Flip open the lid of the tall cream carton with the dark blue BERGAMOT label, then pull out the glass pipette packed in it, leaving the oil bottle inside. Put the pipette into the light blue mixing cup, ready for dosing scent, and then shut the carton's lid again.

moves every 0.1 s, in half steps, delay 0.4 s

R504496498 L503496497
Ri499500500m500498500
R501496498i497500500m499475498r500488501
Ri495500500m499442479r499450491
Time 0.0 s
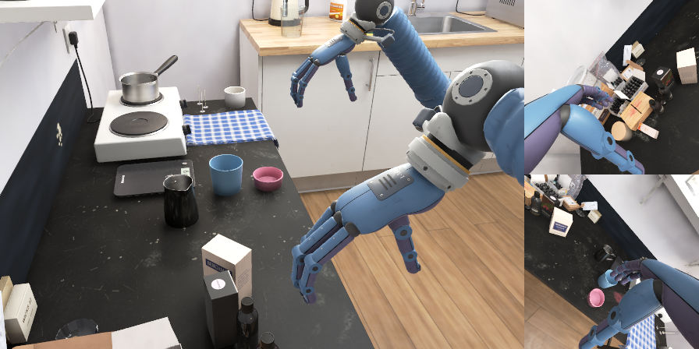C531 R541599502500600500402500480116t515473639i523611642m506611642r489611637e647628539 L531594347500600500598500520116t515527639i523389642m506389642r489389637e605549237

Ri494500500m500433453r500428464
Ri495500500m501454450r502439437
Rm502482463r502472445
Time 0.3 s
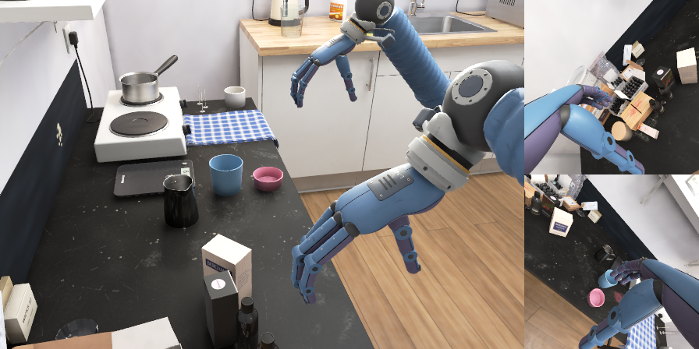C531 R541599502500600500402500480116t515473639i523611642m506611642r489611637e647628539 L531594347500600500598500520116t515527639i523389642m506389642r489389637e605549237

Rr502494471
Rm500499492r501500492
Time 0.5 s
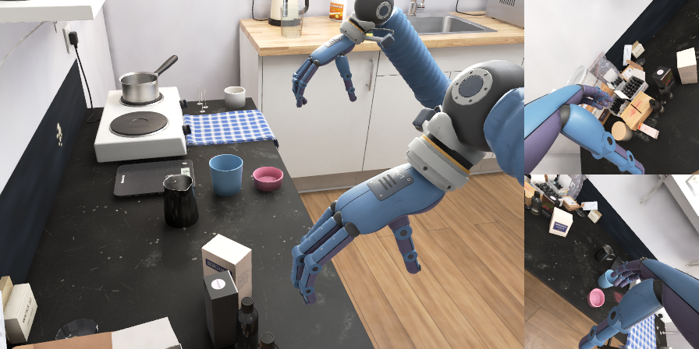C531 R541599502500600500402500480108t515473639i520611642m505580638r489591638e647628539 L531594347500600500598500520116t515527639i523389642m506389642r489389637e605549237

Rt500501500
R495498482499496502500t500504502i500496500r500500499
